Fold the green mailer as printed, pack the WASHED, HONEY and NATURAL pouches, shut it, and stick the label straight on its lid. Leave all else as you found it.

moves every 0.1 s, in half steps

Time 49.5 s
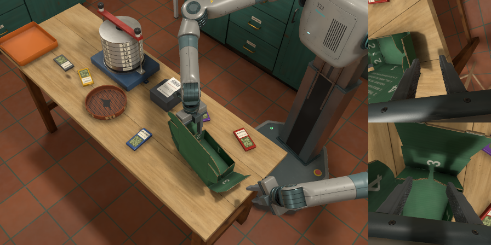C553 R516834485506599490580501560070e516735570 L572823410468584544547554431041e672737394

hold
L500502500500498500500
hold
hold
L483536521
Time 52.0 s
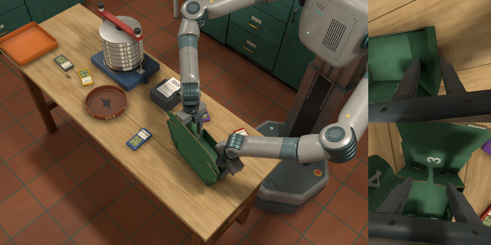C553 R516834485506599489580501559070e516735570 L546839445489598516557519420039e624734413

hold
hold
hold
L502530502479498483500
L501550506461498471500
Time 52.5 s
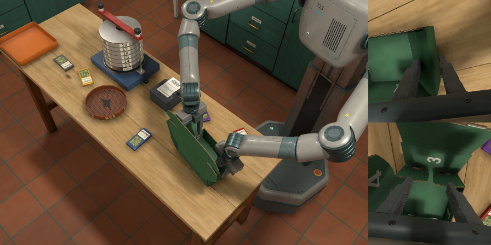C553 R516834485506599490580501559070e516735570 L546840445492599512557515419039e623734414

L501552506459498471497
L504538499471498481492
L508518490489498495500
L511512488502500502490
L511512488507500506500
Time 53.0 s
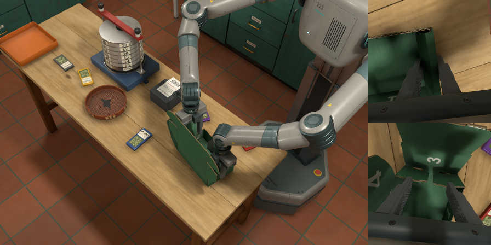C553 R516834485507599490580501560071e516735570 L546846446503600496558495419027e612735424

L510510490507500504490
L508510493505500503490
L505510495502500500490
hold
L499510504500500500497
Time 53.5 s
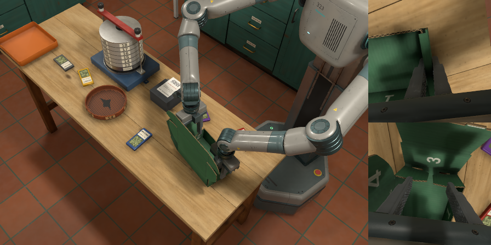C553 R516834485506599490580501560070e516735570 L547846444500600500558500419013e616736421

Le495498505
L499508504500500500497
L499508504500500500497
hold
hold
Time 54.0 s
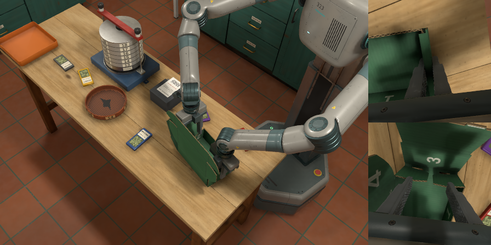C553 R516834485506599490580501560070e516735570 L547846444501600499558498419013e615735422

L500518502
L500526502
L500536502
L502544502504500501505
hold
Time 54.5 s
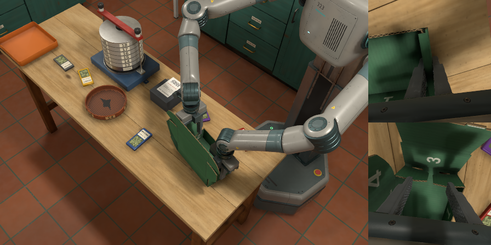C553 R516834485506599490580501560070e516735570 L547848444500600499558499419013e614736422

hold
L503522505
L503510505502498500512
L503484505
L500450502
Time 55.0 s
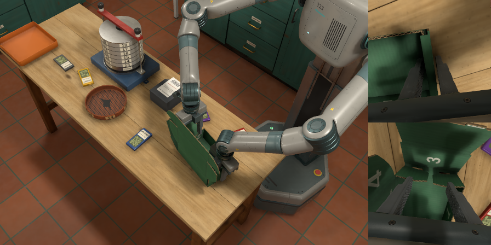C553 R516834485507599490580501560070e516735570 L547850445501600499559499419025e615738423

L498424500
L500424500e509446477
L502426500e506448481
L500430500e503448484
L499446504
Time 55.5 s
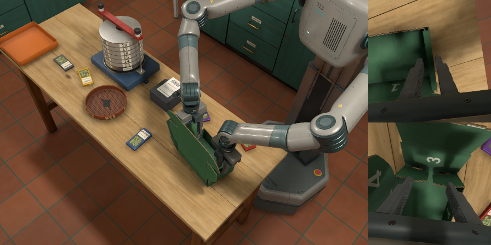C553 R516834485507599490580501560070e516735570 L547833445500600500559500419025e617726417

L496470507500502500475
L494496511
L494514511
L496528507
L499536504
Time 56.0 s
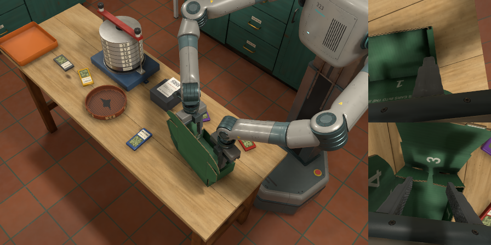C553 R516834485507599490580501560070e516735570 L546830446500600500558500419000e615725418

L502540502
L500538500
L502534498
L503532497
hold
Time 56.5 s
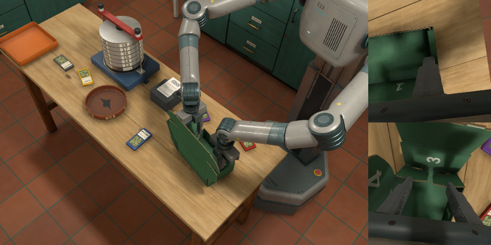C553 R516834485507599490580501559070e516735570 L545834447500600499558500419000e615728420

hold
L506522493502498500500
R503506505500500498504 L508514492
R505470507 L508512492
R508430512500504498500
R504396521500520492500e479440540 L505514495
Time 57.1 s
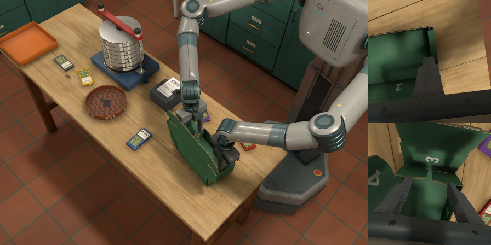C553 R517830486507599490581500559074e515733572 L546834446500600501559500419000e616728419

R499394534497536485493
R489420549497554475500
R484448556494564470494
R477472558495572466500
R475484558493572466494e499504598
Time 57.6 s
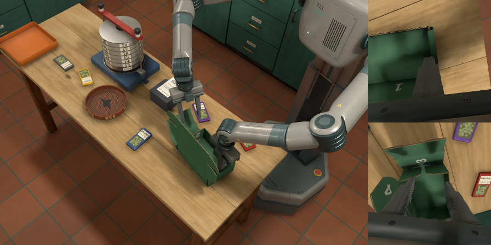C553 R514813496518597482596487525061e512726589 L546834446500600501559500419000e616728418

R471492557495574466500
R469498557495572466494
R463506557497572465500
R457514558499572465495
R446528560504572464500
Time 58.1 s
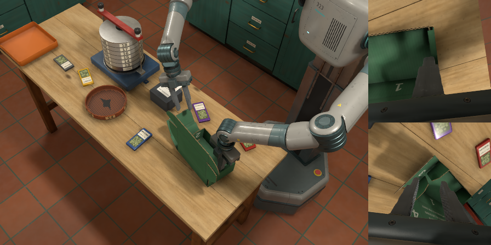C553 R508812507528590467591464478044e513729609 L546834446500600501559501419000e616728418

R436540560506572464496
R426554560510570463500e511532523
R424560557512564464500e509530506
R446546541509544475500
hold
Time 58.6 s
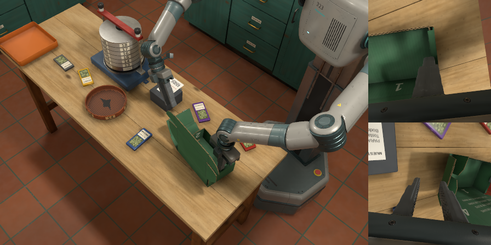C553 R493822520532584457555446436040e516735614 L545834446500600501559500419000e616728418

R495508503500506498500
hold
R500502498500500500500
hold
hold
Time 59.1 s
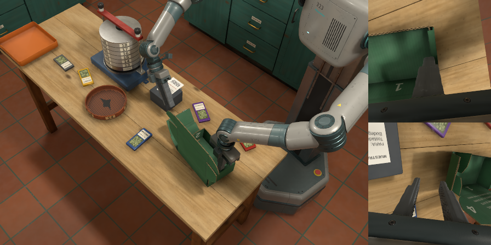C553 R491824521532584456549445432040e516736614 L545834446500600500559500419000e616728418

R517532479
R531564460
R543590444500502500500
R547588436
R555552426495502497500e506536452
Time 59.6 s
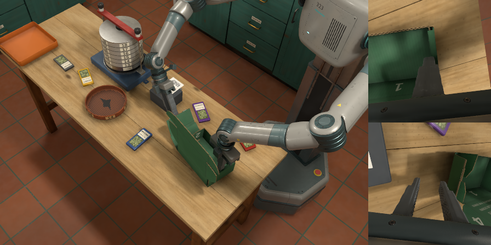C553 R496836513532584456549445432040e517743607 L546834446500600501559500419000e616728418

R561508417489502494500
R560474413
R559462417495500497497
R553468424
R549480433500500500497e494488460
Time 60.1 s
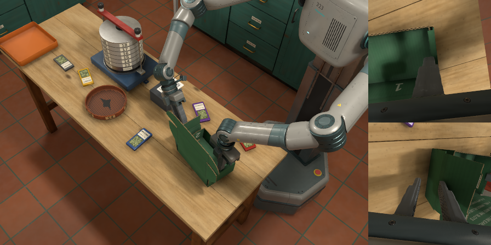C553 R509834496534580452547441435037e517745600 L546834446500600500559500419000e616728418

R541492445
R532502458503500503500
R523512468512500509500
R520520476521498515505
R517526479532498523500
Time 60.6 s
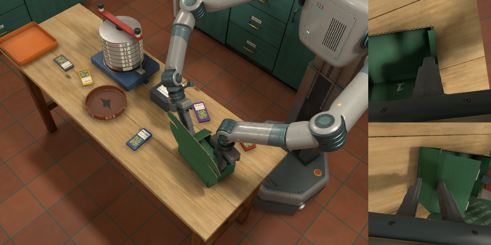C553 R515834487531585456549447431033e515741591 L546834446500600500559500419000e616727418

R513530486541500527500
R510534492544500532500e498448387
R505536497545500530500
R499534504534500524500
hold
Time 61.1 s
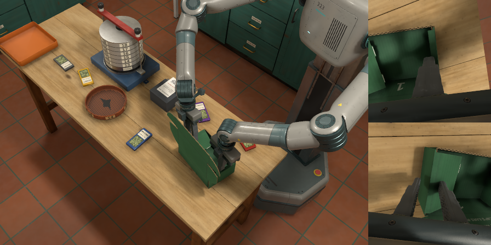C553 R516836485512598482557478421039e515730572 L546834446499600500559500419000e616728419

R498534510
hold
hold
hold
R502530500521500515500
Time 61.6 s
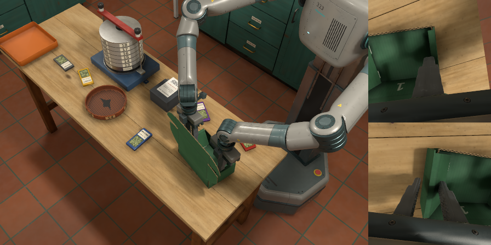C553 R516839485510598485557482420039e516731569 L546834446500600500559500419000e616728418

R502550498539500527500
R500554498541500529500
R495538503528500520492
R492518510510500508500
R488510516500500500489
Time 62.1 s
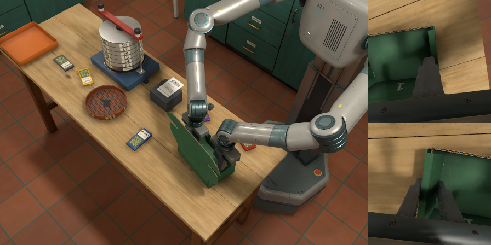C553 R517846484496600505558506419032e522733553 L546834446500600500559500419000e616728418

R488508516493500496500
R494506511491500494490
R496504507493500496488
R499502504
hold
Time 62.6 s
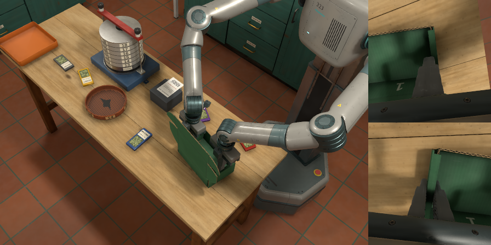C553 R515846486500600500558500418012e520734558 L545834446500600500559500419000e616728418

hold
hold
R499512504
R499522504
R499530504
R499538504
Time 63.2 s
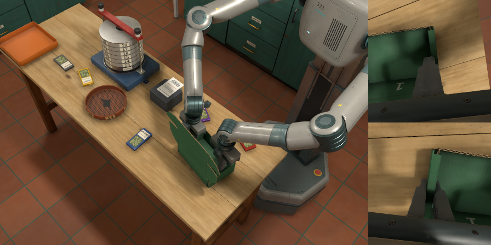C553 R515847486499600499558500418013e520734558 L546834446499600500559500419000e616728418

R499536504500498498505
hold
R501518506e502504492
R501506506502500498512e500496498
R501482506e494480501
